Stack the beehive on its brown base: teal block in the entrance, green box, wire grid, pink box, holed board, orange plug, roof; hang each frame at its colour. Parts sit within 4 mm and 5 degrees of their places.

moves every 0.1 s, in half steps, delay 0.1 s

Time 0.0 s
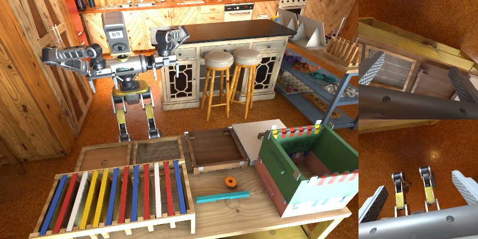C538 R394641497500600500403500476110e325598516 L478630505500600500597500524110e501592571

hold
B500500503
B500500511
B500500522
B500500533
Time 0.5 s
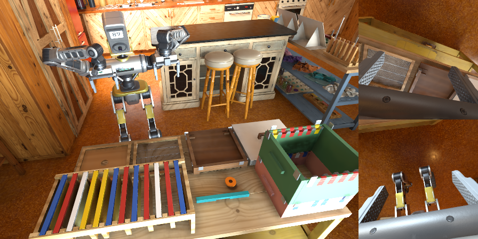C538 R396641497500600500403500474110e326598516 L480630507500600500597500526110e501592573

L503500501 B500500544
R503500501 B500500553
B500500560
L501500502 B500500567
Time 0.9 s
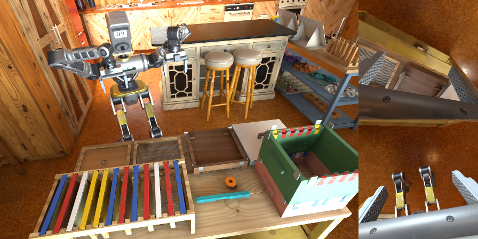C538 R413641498500600500409500458110e342598505 L494630522500600500591500542110e504592591

B500500572
B500500576
B500500578
R502500499 B500500579
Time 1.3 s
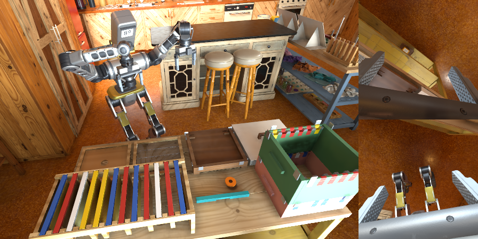C538 R432641503500600500419500441110e358598497 L508630543500600500581500559110e504592610

B500500577
R500500500 B500500574
B500500570
B500500565
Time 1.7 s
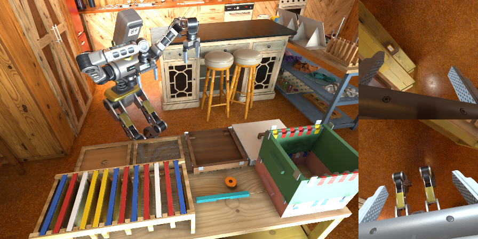C538 R453641514500600500435500424110e383598490 L517630570500600500565500576110e498592634

B500500557
B500500549
L499500498 B500500539
R499500498 B500500529
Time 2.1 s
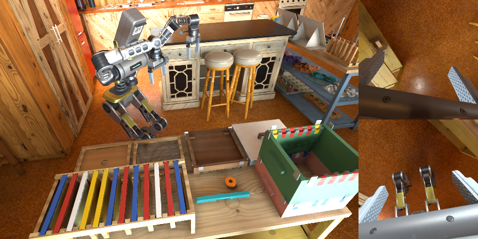C538 R466641524500600500448500414110e402598490 L520630590500600500552500586110e490592652

B500500518
R497500499 L499500498
R497500499 B505500501
B514500500
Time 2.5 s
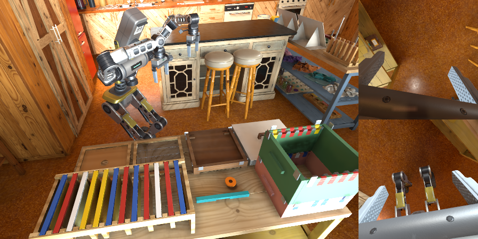C538 R469641527500600500452500412110e409598490 L520630595500600500548500588110e486592657

B525500501
L504502499 B535500502
B543500502
B550500502
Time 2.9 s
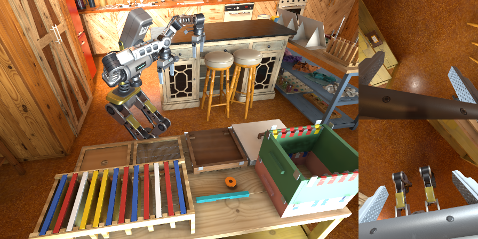C538 R480641521501600500453500412110e417598485 L531630590500600500547500588110e495592652

B557500503
B562500503
B565500503
B567500503
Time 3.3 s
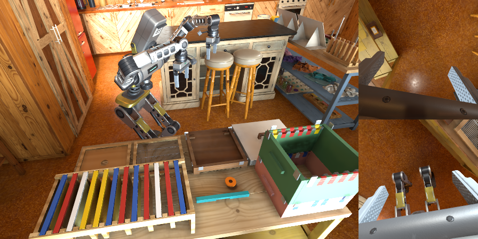C538 R503641510500600500453500412110e439598474 L553630579500600500547500588110e515592642

B567501503
B566501503
B564500503
B560500503
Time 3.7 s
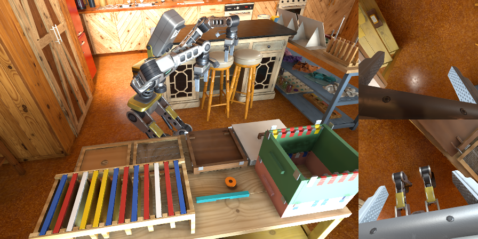C538 R530641497500600500454500411110e466598460 L579630567500600500546500589110e541592629

B554500502
B546500502
B538500502
B530500501
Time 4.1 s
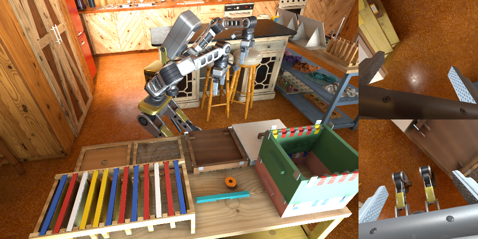C538 R550641487500600500455500411110e488598449 L599630557500600500545500589110e562592618

B520500501
B510500501
B502500499
B499500493
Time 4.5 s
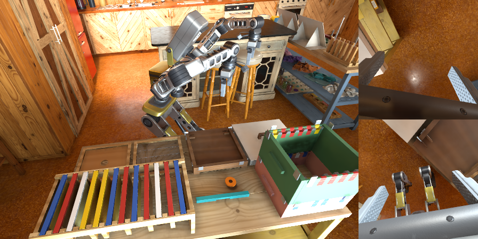C538 R557641484500600500455500411110e497598445 L606630554500600500545500589110e570592614

B500500487
B501500480
B501500474
L499500498 B500500468
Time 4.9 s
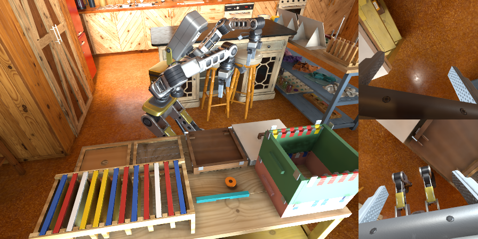C538 R553641480500600500450500413110e491598444 L606630547500600500550500587110e573592609

B500500462
R499500498 B500500456
L499500498 B500500450
B500500445
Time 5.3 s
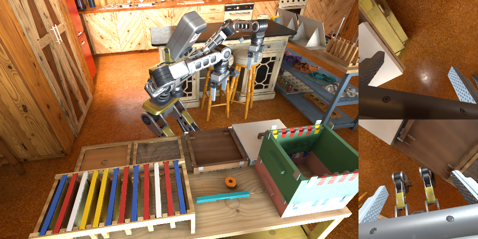C538 R544641472500600500441500420110e481598444 L604630533500600500559500580110e578592600

B500500441
B501500437
B501500432
B500500428
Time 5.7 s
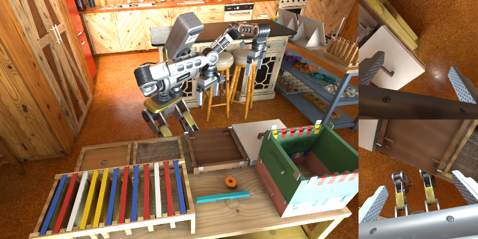C538 R529641462500600500427500432110e462598446 L599630511500600500573500568110e585592582

R498500501 L499500498 B500500425
B500500422
B500500420
B500500418
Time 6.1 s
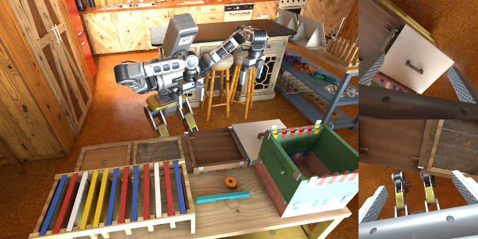C538 R506641454500600500413500451110e438598453 L586630485500600500587500549110e589592558

B500500417
B500500416
B500500415
B500500416
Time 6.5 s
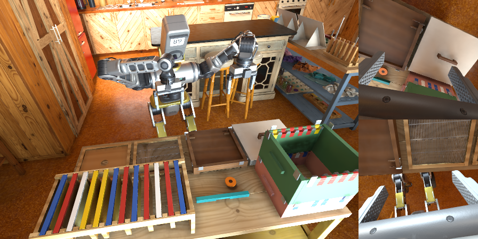C538 R481641451500600500403500474110e415598468 L566630461500600500597500526110e588592531

B500500417
B500500418
B500500419
B500500421
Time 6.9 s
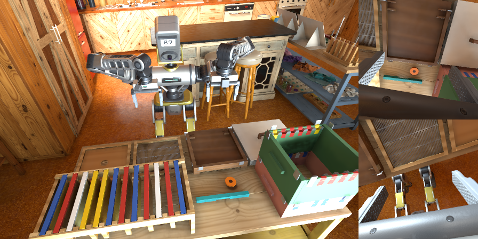C538 R456641455500600500400500499110e396598488 L540630443500600500600500501110e579592505

B500500424
B500500427
B501500431
B501500435
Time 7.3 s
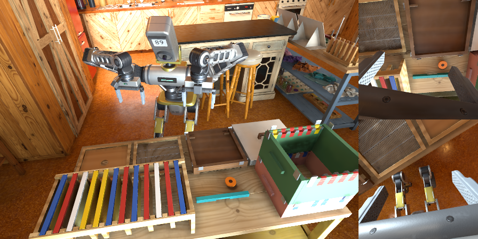C538 R434641464500600500402500522110e383598510 L513630433500600500598500478110e565592484

L502500499 B500500440
B500500444
B500500449
B500500454
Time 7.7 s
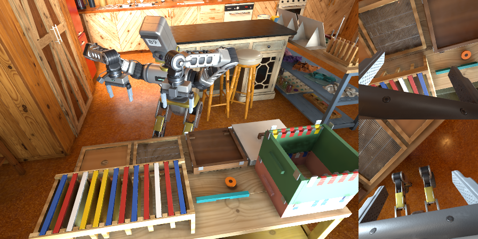C538 R419641474500600500408500539110e377598529 L492630429500600500592500461110e551592470

B500500460
R502500499 B500500466
L502500499 B500500473
B500500479
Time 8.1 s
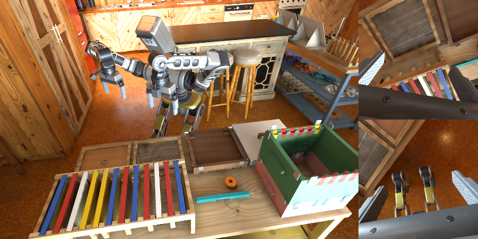C538 R411641482500600500413500550110e375598542 L477630429500600500587500450110e540592462

B500500485
L503500501 B500500491
hold
L500500500
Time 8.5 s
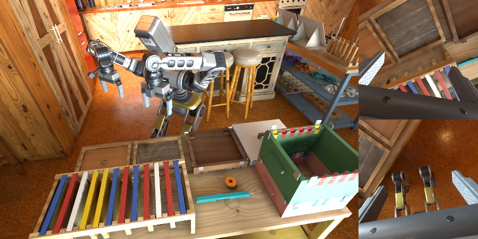C538 R408641485500600500415500553110e374598547 L473630429500600500585500447110e536592459

hold
hold
hold
L515510488500500500464
L533524473
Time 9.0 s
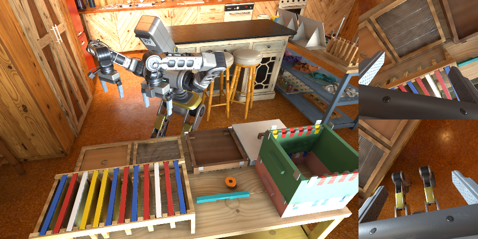C538 R408641485500600500415500553110e374598547 L473630429500600500585500447110e536592459

L552540455
L562550443e544532486
L569558438
L569562440e545552479
